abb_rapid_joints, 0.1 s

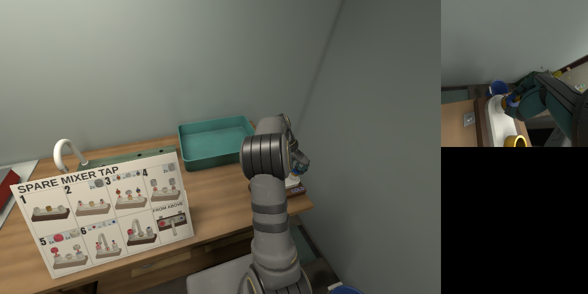R joints 2 35 -36 90 -16 73 115, 377 -290 93, 1 -1 -100, -79 -61 0, 10, tips 9 25 104, 14 56 105, 5 38 53. Torso joints 478. Base. Camera 20 132 656, 70 -22 -68, -30 -95 0
MoveAbsJ [1.7,34.7,-35.7,90.3,-16.3,72.8,114.7], vmax, fine, tool0;
g_MoveTo 9.9;
Set_thumb [9.4,24.5,103.8];
Set_index [14.4,56.5,105.1];
Set_middle [5.1,37.6,52.8];
Set_torso [478.4];
Set_base [0.0,0.0,0.0];

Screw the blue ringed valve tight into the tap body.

MoveAbsJ [0.6,32.5,-35.6,93.4,-18.9,69.0,111.7], vmax, fine, tool0;
g_MoveTo 0.0;
Set_thumb [20.2,48.5,94.9];
Set_index [17.0,32.2,95.3];
Set_middle [5.0,37.6,53.4];
